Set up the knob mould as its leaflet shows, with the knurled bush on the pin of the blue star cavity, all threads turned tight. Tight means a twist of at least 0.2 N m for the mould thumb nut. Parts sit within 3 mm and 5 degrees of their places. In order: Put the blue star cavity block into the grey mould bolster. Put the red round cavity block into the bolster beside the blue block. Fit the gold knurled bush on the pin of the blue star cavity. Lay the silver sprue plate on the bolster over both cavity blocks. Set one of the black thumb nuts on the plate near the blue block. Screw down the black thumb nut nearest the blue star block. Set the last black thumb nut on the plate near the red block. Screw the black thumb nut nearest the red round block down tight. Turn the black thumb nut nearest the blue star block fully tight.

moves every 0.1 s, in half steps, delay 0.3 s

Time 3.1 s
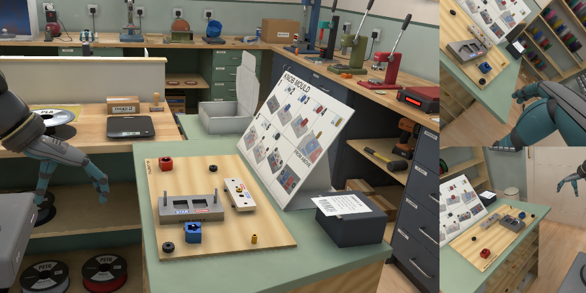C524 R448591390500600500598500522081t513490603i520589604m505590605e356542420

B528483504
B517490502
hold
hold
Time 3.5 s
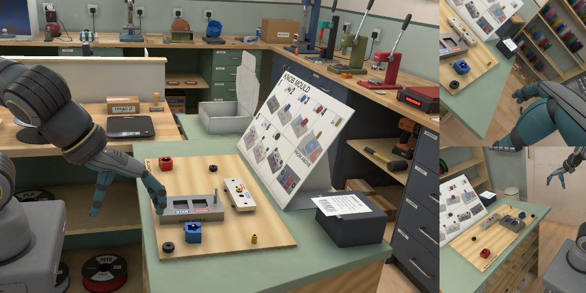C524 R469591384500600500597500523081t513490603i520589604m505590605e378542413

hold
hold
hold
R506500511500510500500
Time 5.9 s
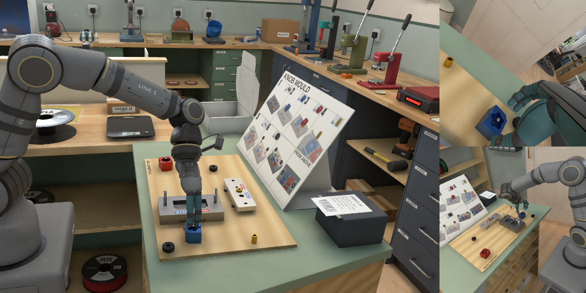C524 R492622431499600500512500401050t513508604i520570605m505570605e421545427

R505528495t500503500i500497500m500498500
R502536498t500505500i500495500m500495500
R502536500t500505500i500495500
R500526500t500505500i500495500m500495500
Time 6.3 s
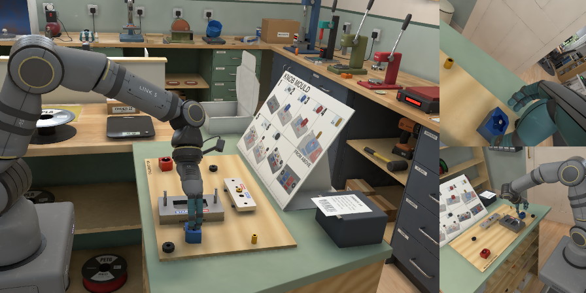C524 R493624430500600500512500401050t513508605i520570605m505570605e421545427

Rt500504500i500495500m500496500
Rt500501500i500499500m500500501
Rt501512498i500495499m500496499
Rt502524494i499490498m500490497
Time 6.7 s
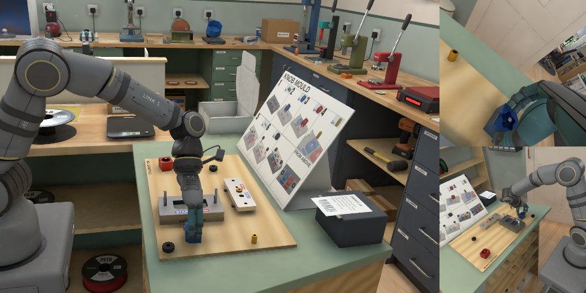C524 R493630430500600500512500401039t513513605i520565605m505565605e424546427

R502496500t503531490i499485497m500485495
R502478500t502528491m500487496
R500458502i498484497m499485496
R491442518t502524493i498486497m499487496
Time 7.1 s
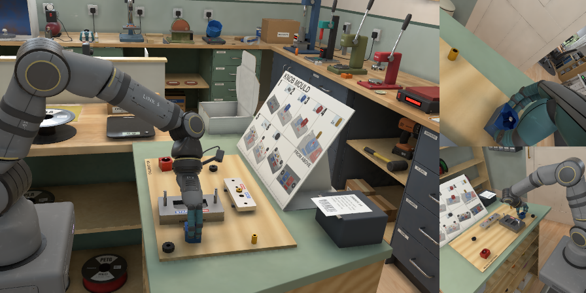C524 R493630430500600500512500401035t513516604i520564605m505564605e424546427

R485438544500496500500t502519495i499489498m499489497
R470456584500492500500t501514497i499492499m500492498
R460478612500488500500t501510498i500494499m500494499
R460504610500488500500t501508499i500495499m500496499
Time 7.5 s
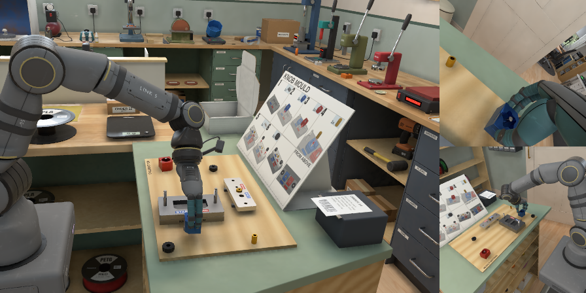C524 R493624431501600500512500401034t513517604i520563605m505563605e422545427

R468518584t501506499i500496499m500497499
R482518549t501509499i499495499m500496499
Rt501513498i499494499m500494499
Rt501519496i499491499m500491498
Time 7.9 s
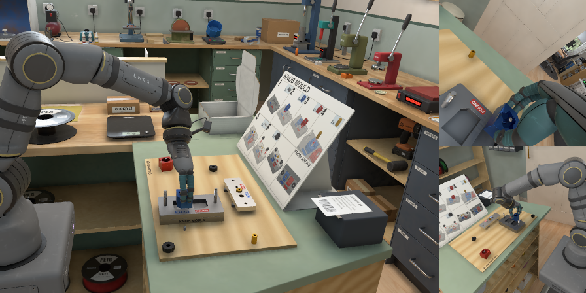C524 R487619448501600500518500402036t513515604i520563605m505564605e419544431

Rt501519496
Ri499490499
Rt501517496i499491498
R502500498500498500500t501515497i499492498m499493498
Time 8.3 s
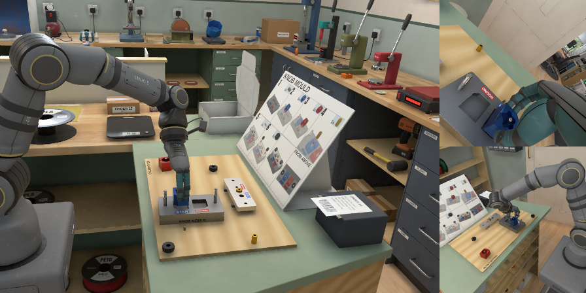C524 R484621454501600500519500402035t513516604i520563605m506563605e420545433

Rt501513498i499493499m499494499
R501500496500500498500t501512498
R501502496500502498500t501513498
R501508496
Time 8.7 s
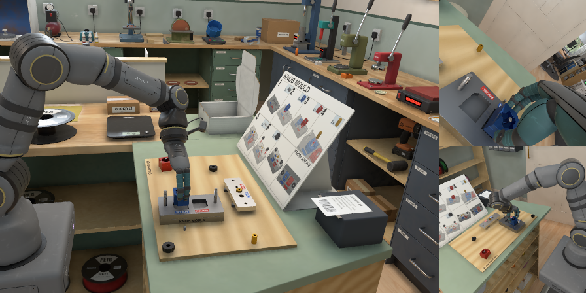C524 R485621454501600500519500402035t513515604i520563605m505563605e420545433

R502514498t501512498i500494499
R502518498t501511498m500495498
R502520500t501506499i500497499m500497499
R502518500t500501500i499500500m500500501
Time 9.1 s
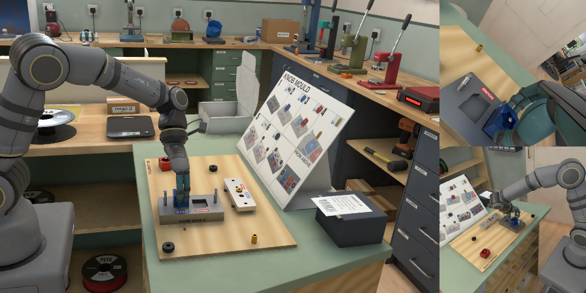C524 R485622453502600500519500402035t513515605i520563606m505563606e420545433

R500514500t500499500i500501500m500501500
Rt500498500i500502500m500502500
Rt500498500i500502500m500502500
Rt500497500i500503500m500503500
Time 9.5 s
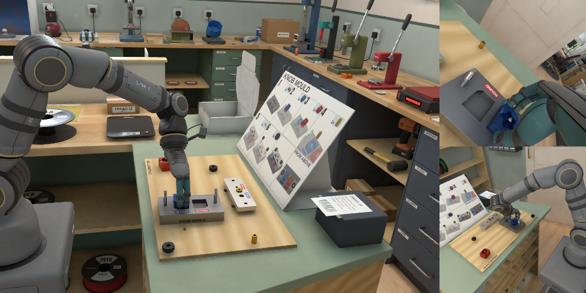C524 R485625453502600500519500402037t513514605i520564605m505564606e422546433

R502500498t500495500i500506500m500506500
Ri500505500
Ri500503500m500503500
hold
R502498498
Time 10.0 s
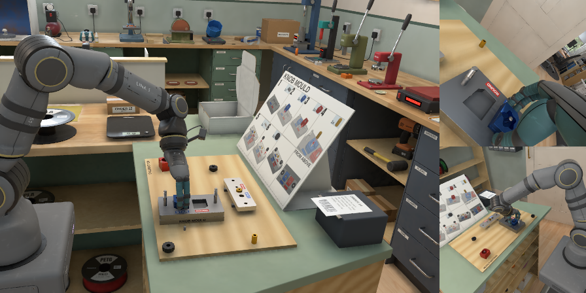C524 R485626454502600500519500402045t513511605i520568606m505568606e422546433

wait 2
R502480498
R500462500
R498454509
R495460524500498500500
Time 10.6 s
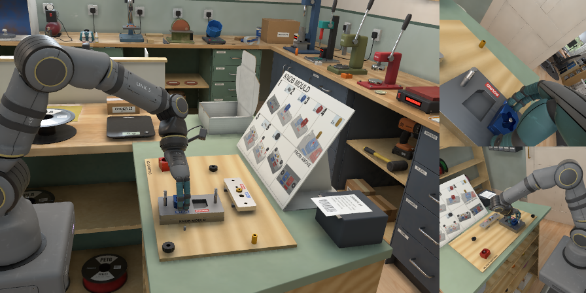C524 R485626453502600500519500402050t513508605i520571606m505571606e422546433

R485476556500494500500
R476488593500490500500
R466496632500486502500
R461500655500484502500
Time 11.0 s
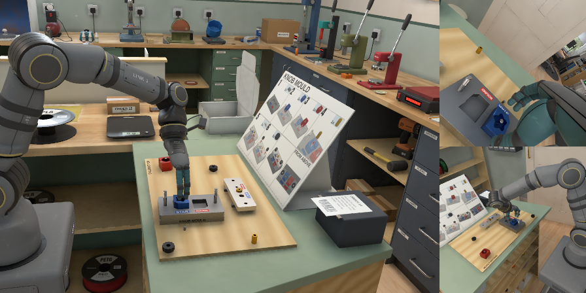C524 R484619456502600500519500402050t513508605i520571606m505571606e420545433

R456500671500482502500e548546572
R454502671500482502500
R456512664500482502500
R459522649502484502500
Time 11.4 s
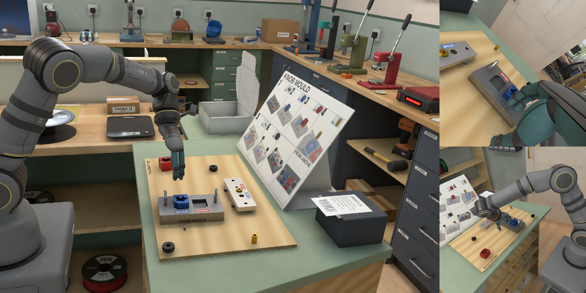C524 R478618478501600500527499404050t513508605i520571606m505571606e424548440

R469528615502488502500
R479524578502492500500
R490516539
hold
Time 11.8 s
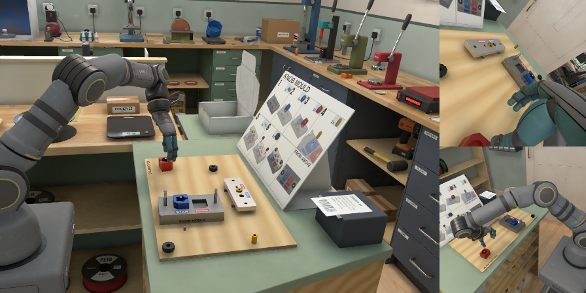C524 R470621506500600500537500407050t513508605i520571606m505571606e430559455

hold
hold
R502512500
R502526502t500503500i500498500m500497500
